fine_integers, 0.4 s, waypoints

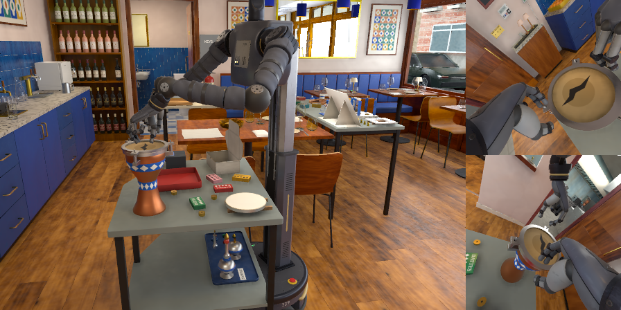R 516 -34 314, 10 11 -99, 64 75 15, 30, tips 15 24 125, 23 69 125, 6 69 125, -10 41 66, -22 39 60. L 610 139 327, 0 0 -100, -85 53 0, 38, tips 15 -21 125, 23 -73 125, 6 -74 125, -10 -40 66, -22 -39 60. Base. Camera 921 1419 666, -45 -84 -30, -88 47 0
51636,-3427,31432,10645,28927,2112,2982,1511,2428,12451,2350,6882,12506,603,6938,12491,-966,4059,6647,-2157,3890,5954,61031,13880,32661,15190,-27456,24,3782,1450,-2052,12455,2331,-7305,12514,584,-7363,12470,-1006,-4015,6628,-2155,-3904,5976,0,0,0

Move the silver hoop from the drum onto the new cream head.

53354,-1966,31575,9665,29236,2362,3016,1470,2388,12438,2349,6901,12510,601,6945,12496,-967,4061,6655,-2126,3890,5895,64667,13191,31814,14186,-28120,14,3776,1455,-2030,12459,2332,-7323,12517,582,-7379,12475,-1008,-4017,6636,-2156,-3922,5976,13,1,-4
